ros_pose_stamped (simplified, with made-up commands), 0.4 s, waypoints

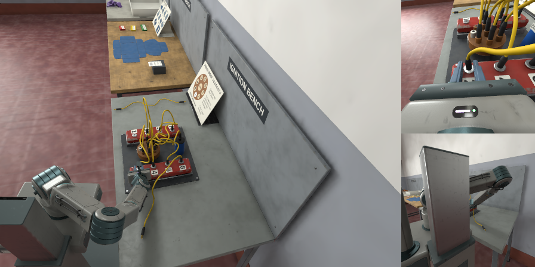R 304 -292 103, 87 21 -45, 24 -97 1, 24. Base. Camera -518 -511 1210, 70 -8 -71, -3 -100 9
pose: {position: {x: 0.3042, y: -0.2924, z: 0.1033}, orientation: {x: -0.845, y: -0.106, z: -0.520, w: 0.060}}
gripper: {position: 0.0238}
base: {forward: 0.0000, left: 0.0000, turn_left: 0.000}

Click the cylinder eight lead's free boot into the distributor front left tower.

pose: {position: {x: 0.2929, y: -0.2953, z: 0.1120}, orientation: {x: -0.847, y: -0.103, z: -0.518, w: 0.059}}
gripper: {position: 0.0288}
base: {forward: 0.0000, left: -0.0001, turn_left: 0.000}
